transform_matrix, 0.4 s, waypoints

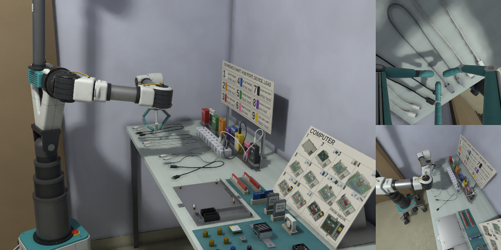R 575 -50 23, 0 0 -100, -100 0 0, 23, tips 0 -18 168, 16 9 168, -16 9 168. Base. Camera -619 -1906 796, 57 76 -31, 80 -60 1
matrix: 0.002 -1.000 0.002 0.575 -1.000 -0.002 0.004 -0.050 -0.004 -0.002 -1.000 0.023; gripper: 0.023; thumb: 0.000 -0.018 0.168; index: 0.016 0.009 0.168; middle: -0.016 0.009 0.168
base: 0.000 0.000 0.000

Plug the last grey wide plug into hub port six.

matrix: 0.012 -1.000 0.000 0.536 -1.000 -0.012 0.005 -0.018 -0.005 0.000 -1.000 -0.006; gripper: 0.024; thumb: 0.000 -0.019 0.168; index: 0.016 0.010 0.168
